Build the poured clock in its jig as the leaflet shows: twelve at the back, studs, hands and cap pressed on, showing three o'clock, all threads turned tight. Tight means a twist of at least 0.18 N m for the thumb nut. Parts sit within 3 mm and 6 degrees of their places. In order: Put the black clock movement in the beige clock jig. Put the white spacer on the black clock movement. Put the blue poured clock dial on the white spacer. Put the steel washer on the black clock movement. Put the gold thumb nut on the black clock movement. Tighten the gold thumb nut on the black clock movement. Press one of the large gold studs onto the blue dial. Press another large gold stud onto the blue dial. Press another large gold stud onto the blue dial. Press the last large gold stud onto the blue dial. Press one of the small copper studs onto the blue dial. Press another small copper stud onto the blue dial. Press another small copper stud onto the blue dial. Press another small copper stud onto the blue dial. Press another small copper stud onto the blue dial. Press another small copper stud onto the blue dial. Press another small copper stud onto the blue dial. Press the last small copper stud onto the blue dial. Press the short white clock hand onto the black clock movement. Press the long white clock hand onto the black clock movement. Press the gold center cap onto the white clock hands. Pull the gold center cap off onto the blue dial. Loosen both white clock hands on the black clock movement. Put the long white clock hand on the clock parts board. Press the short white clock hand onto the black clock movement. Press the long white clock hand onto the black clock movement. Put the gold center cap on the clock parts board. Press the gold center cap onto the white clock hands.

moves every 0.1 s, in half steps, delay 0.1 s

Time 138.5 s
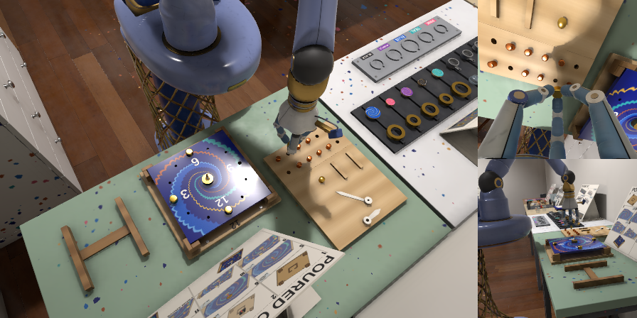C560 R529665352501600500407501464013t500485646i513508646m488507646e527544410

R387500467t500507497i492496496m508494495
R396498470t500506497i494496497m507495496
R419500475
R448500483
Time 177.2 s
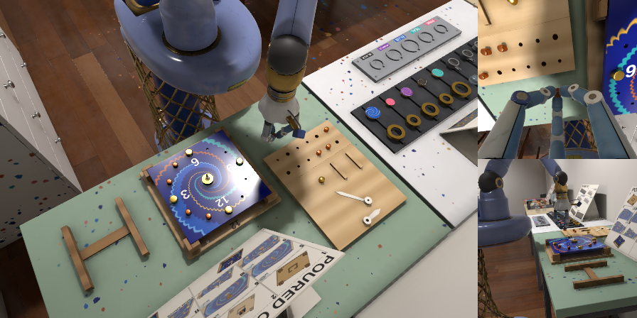C560 R519665359501600500401501512007t500489646i510506646m489506646e526542414

R379500482
R383500483
R396500485
R420500488
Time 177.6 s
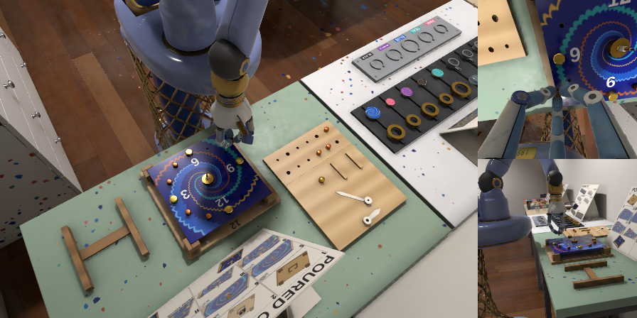C560 R493665356501600500401501512007t500489646i510506646m490506646e516538400

R447500492
R473500496
R491500499
hold
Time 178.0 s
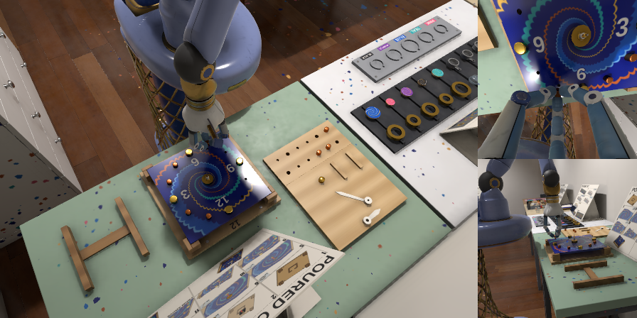C560 R480665354501600500401501512007t500489646i510506646m490506646e511538393

hold
hold
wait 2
R500504500
R499510498
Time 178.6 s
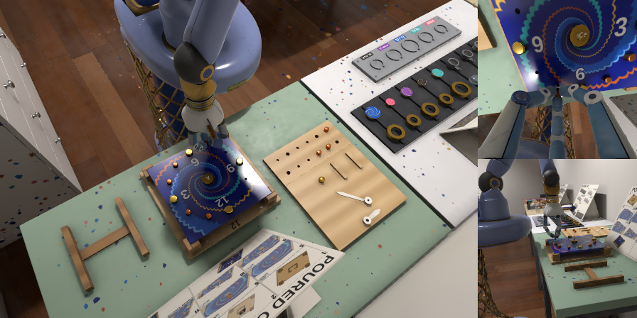C560 R480665354500600500401500512007t500489646i510506646m490506646e511538393

R499514498
R500514500
R500514500
R500512500
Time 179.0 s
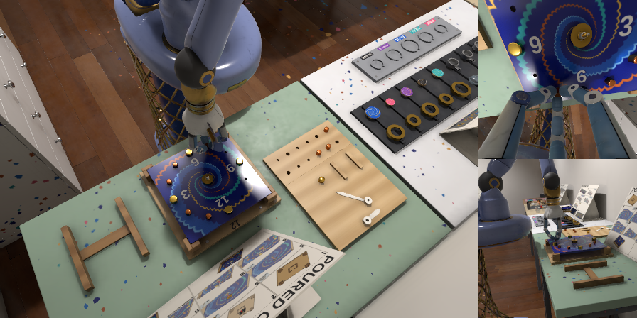C560 R480668354500600500401500512007t500489646i510506646m490506646e511539390

R500506500
hold
hold
R500504500t500510495i487493492m513492492
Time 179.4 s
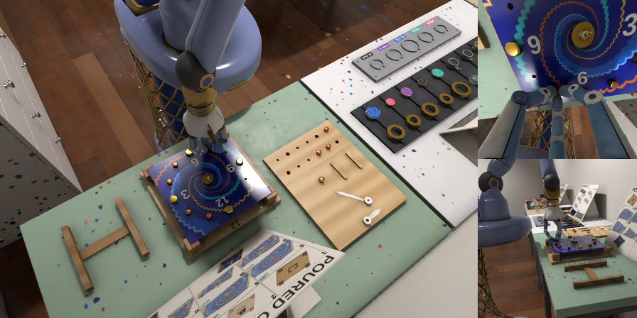C560 R480670354500600500401500512007t500489646i510506646m490506646e511540389

R500508500t500519489i477487483m523486483
R500514500t500526482i469482473m532481472e507512489
R500518500t500526482i469482473m532481472
R500516500i470483474
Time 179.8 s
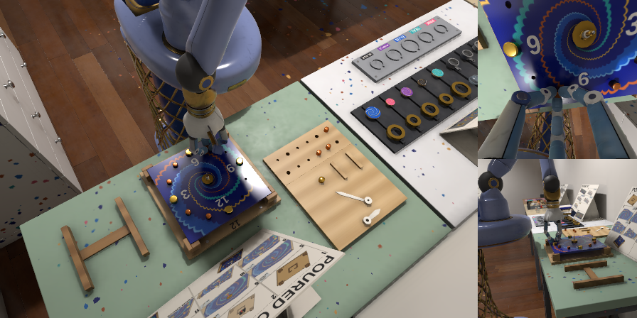C560 R480671354500600500401500512005t500490645i509505644m490506646e512541388

Rt500519488i476486482m525485481
R499504498t500507496i491495495m509494495
R499498498t500499500i500500501m500500501
R500496500t500499500i501501500m499501500
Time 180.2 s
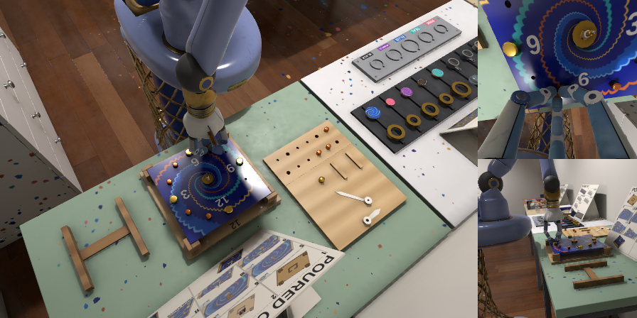C560 R480671354500600500401500512006t500489645i510506645m489506646e512541387

Rt500499500i501501500m499501500
Rt500498499i501501499m499501499
Ri501501499m499501499
Ri501501499
Ri501500500
R502496499t500498501i501500501m498501501
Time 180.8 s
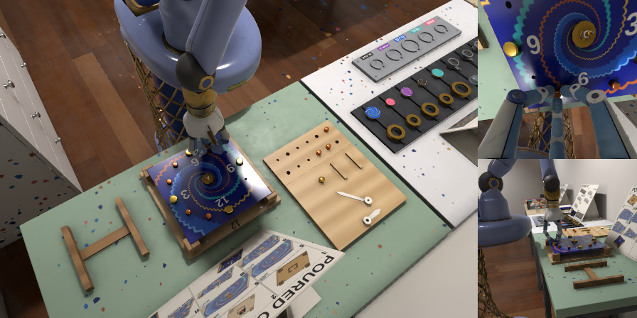C560 R480671354500600500401500512012t500486645i512507644m487507645e512541388

R504484499t500497502i502501502
R513470500
R544464501t500498501i502501501
R576468501500502500500
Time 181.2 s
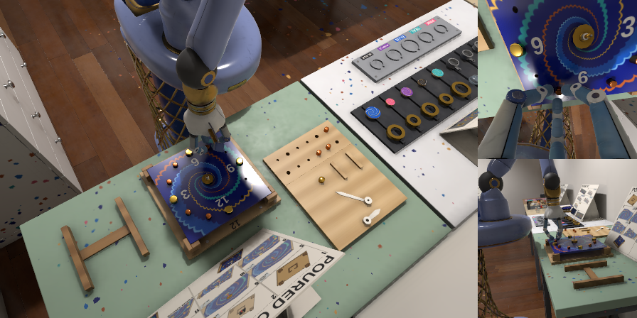C560 R481668354500600500401500512016t500484646i514508646m486508646e512539392

R601476501t500499500
R611486500
R614494502e549522554
R614498502500502500500
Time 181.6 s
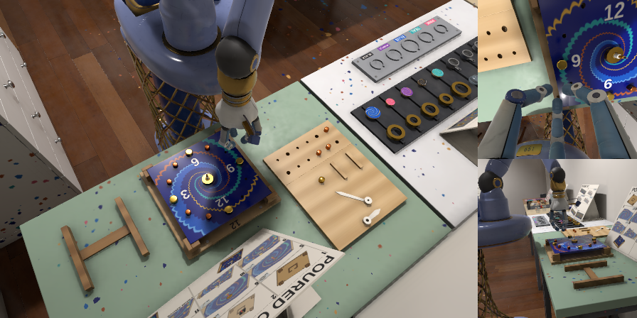C560 R502662354500600500401500513018t500483647i515509646m486508646e520539406

R618500500
R618502500
R614508502501502497500
R612516502
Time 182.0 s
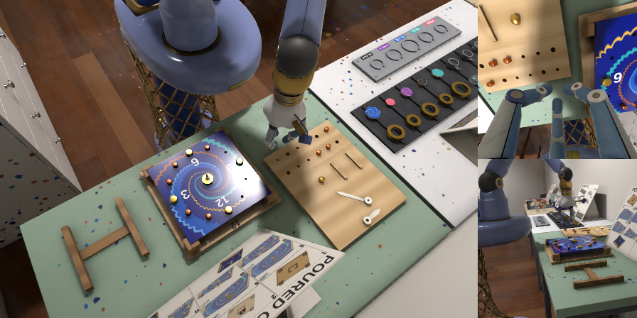C560 R527662354499600500401499514018t500482647i515509646m486508646e530545416

R603528501
R589536501
R559540500499502496500e529542499
R527536498
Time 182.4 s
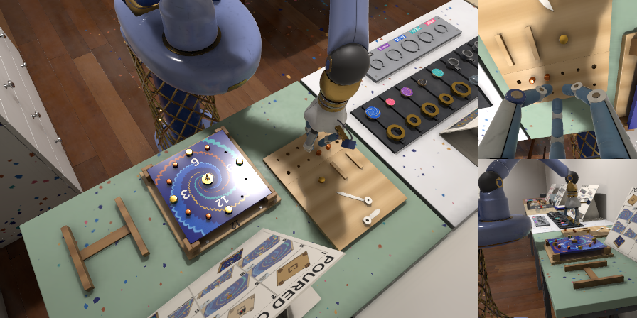C560 R550667354499600500401499515018t500482647i515509646m486508646e538555418

R508522498
R499506498
hold
hold
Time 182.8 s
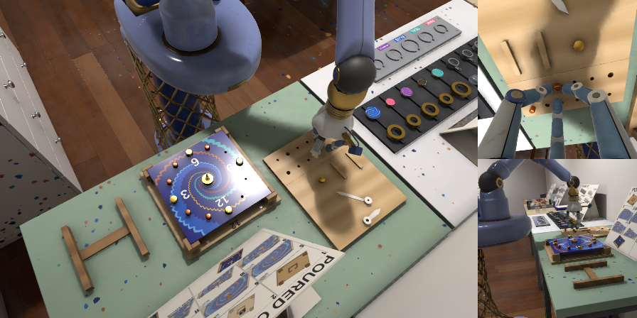C560 R553672354500600500401500515018t500482647i515509646m486508646e541559418

hold
R498510501
R498520501t500503500i498499500m502499500
R498524501t500505500i496498500m503498500
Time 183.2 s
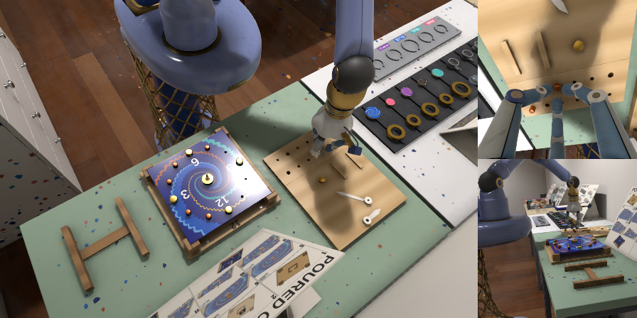C560 R553673354500600500401500515018t500482647i515509646m486508646e541560417

R499520498m504498500
Rt500504500i496498500m504498500
Rt500502499i498499499m502499499
Rt500505498i494497497m506497497
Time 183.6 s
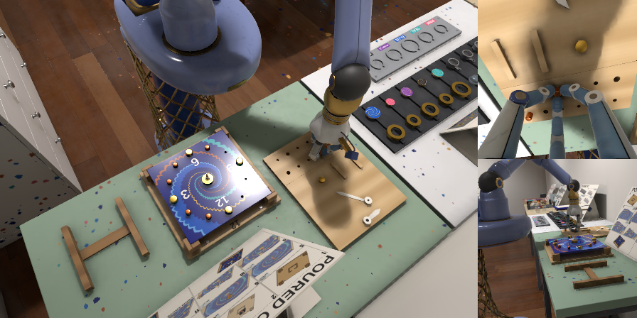C560 R553677354500600500401500515010t500487647i512507646m488507646e542562416

Rt500506497i493496496m507496496
hold
hold
R498482501
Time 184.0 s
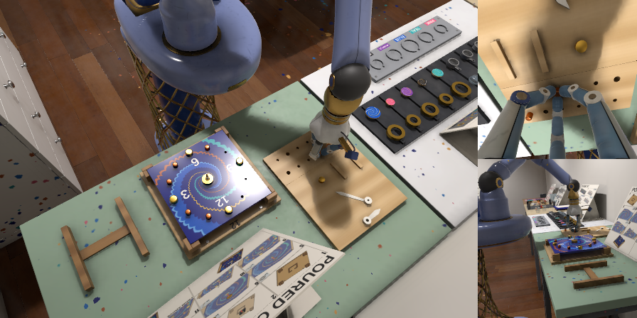C560 R553677354500600500401500515008t500489646i510506646m489506646e542562416

R492464501
R468448500
R440442496
R412454494m507495496
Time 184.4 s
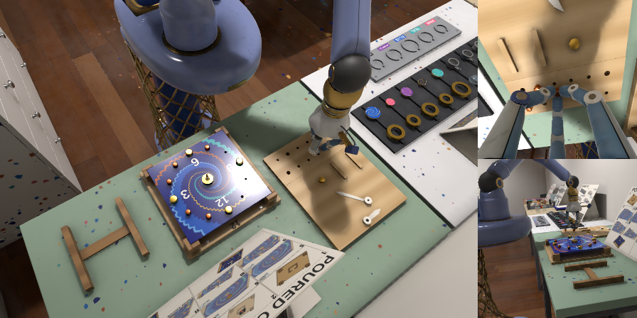C560 R550670354501600500401501515008t500489646i510506646m489506646e539556417

R393470492501500502500t500506497i492496496m508494495e464458486
R382484493t500507497m509494495e466466477
R381494494t500508496i491495495m510494494e464470467
R381498494
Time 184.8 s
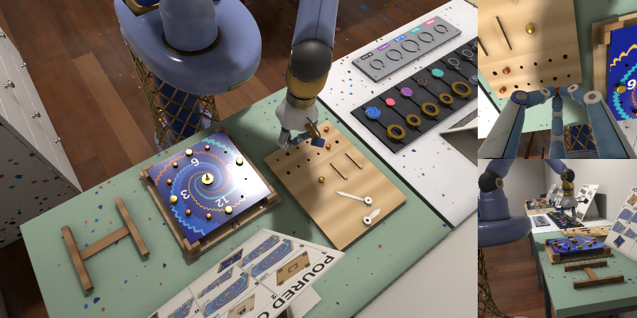C560 R528663353501600500401501515007t500489646i510506646m490506646e530546414

R382502491
R391504493
R402506495
R425510496
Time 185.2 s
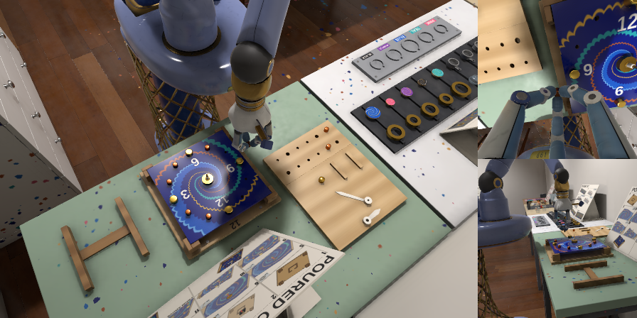C560 R503663352501600500401501515007t500489646i510506646m490506646e521540404

R453512496
R477508499t500506497i493496496m508495495
Rt500504498i495497497m506496497
hold
